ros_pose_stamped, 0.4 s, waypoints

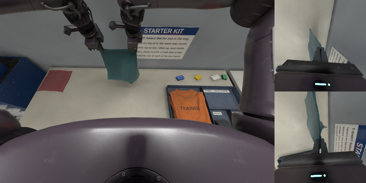R 577 29 453, 28 6 -96, 96 0 28, 5. L 575 207 452, 29 -4 -96, 96 0 29, 3. Base. Head 0 63. Camera 121 2 817, 45 0 -89, 0 -100 0
right_pose: {position: {x: 0.5768, y: 0.0286, z: 0.4527}, orientation: {x: 0.697, y: 0.702, z: 0.124, w: 0.078}}
right_gripper: {position: 0.0048}
left_pose: {position: {x: 0.5753, y: 0.2075, z: 0.4521}, orientation: {x: 0.700, y: 0.699, z: 0.089, w: 0.116}}
left_gripper: {position: 0.0030}
base: {forward: 0.0000, left: 0.0000, turn_left: 0.000}
head: {pan: -0.001, tilt: 1.100}

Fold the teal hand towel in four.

right_pose: {position: {x: 0.5818, y: 0.0401, z: 0.4527}, orientation: {x: 0.697, y: 0.701, z: 0.128, w: 0.083}}
right_gripper: {position: 0.0042}
left_pose: {position: {x: 0.5805, y: 0.2189, z: 0.4522}, orientation: {x: 0.697, y: 0.701, z: 0.094, w: 0.118}}
left_gripper: {position: 0.0000}
base: {forward: -0.0001, left: -0.0001, turn_left: 0.000}
head: {pan: 0.001, tilt: 1.099}
